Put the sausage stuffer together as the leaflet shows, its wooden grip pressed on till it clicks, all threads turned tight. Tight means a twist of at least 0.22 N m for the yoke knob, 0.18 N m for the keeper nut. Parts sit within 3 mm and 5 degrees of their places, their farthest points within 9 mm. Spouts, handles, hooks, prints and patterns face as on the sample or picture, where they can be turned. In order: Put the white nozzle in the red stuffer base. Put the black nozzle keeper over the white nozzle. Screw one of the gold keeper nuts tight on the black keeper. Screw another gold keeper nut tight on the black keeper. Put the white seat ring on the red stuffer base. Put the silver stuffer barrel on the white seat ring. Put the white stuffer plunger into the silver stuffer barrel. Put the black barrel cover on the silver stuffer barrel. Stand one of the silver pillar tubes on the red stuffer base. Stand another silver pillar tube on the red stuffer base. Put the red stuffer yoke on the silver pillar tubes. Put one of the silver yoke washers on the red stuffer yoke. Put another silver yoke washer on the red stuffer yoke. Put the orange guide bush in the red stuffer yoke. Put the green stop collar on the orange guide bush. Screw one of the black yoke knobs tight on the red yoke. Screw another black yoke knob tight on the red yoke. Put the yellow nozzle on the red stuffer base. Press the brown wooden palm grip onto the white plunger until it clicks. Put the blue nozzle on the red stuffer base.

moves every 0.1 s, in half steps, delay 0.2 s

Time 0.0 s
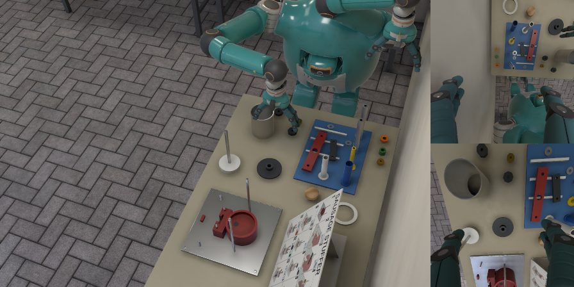C550 R526818535500600500593501463126t500425646i512574647m488574647e475770588 L615761539500600501407499538126t500575645i512426647m488426647e573738588

hold
R500492500e502508496 L501492503
R500474500497500501500e503510495 L503476504497500501500e502478505
R501456503e507498499 L502458505e504462509
R501444503e512486502 L502448505e509452509
R500440500499500502500e519480503 L503442504499500502500e511450508
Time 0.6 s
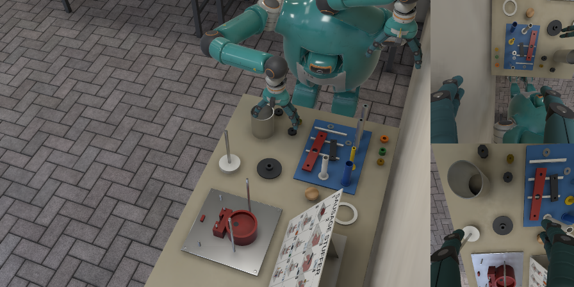C550 R526813535499600499593500463126t500425646i512574647m488574647e475771588 L615757539499600500407500538126t500575645i512426647m488426647e573735589

R500450500e520478506 L501448503e510454507
R500458500e519476510 L500456500500500500500e509458509
R500472500501500498500e520484513 L498470495501500498500e508466506
R498494499504500497500e522496514 L497490489503500499500e504474505
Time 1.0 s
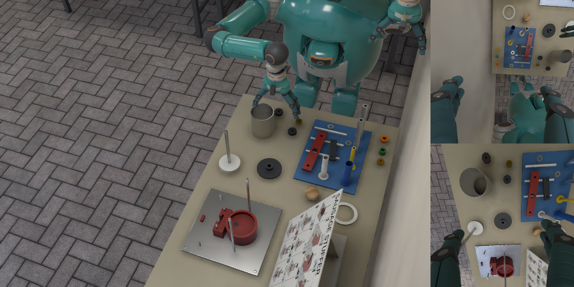C550 R526801535499600498593501463126t500425646i512574647m488574647e479767588 L616744540499600499407499537126t500575645i512426647m488426647e575724591

R497510496e517510507 L495504488503500499500
R499512497e507514499 L497508494503500499500
R500510500502500501500e498512495
hold
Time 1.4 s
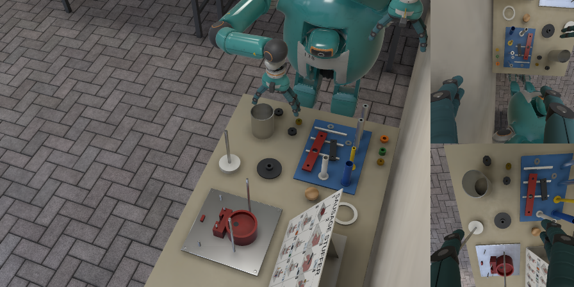C550 R526800535500600500593500463126t500425646i512574647m488574647e483765591 L615743539500600501407499537126t500575645i512426647m488426647e577718592

hold
hold
hold
hold
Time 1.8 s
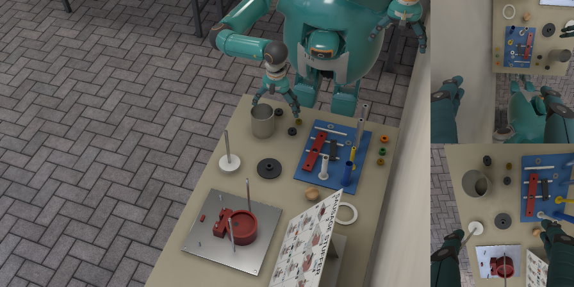C550 R526800535499600500593501463126t500425646i512574647m488574647e483767590 L615743539500600501407499537126t500575645i512426647m488426647e576719591

hold
hold
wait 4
R500478500e501476503 L500500500t500493500i500507500m500507500
R500456500e503452504 Lt500488500i500512500m500512500
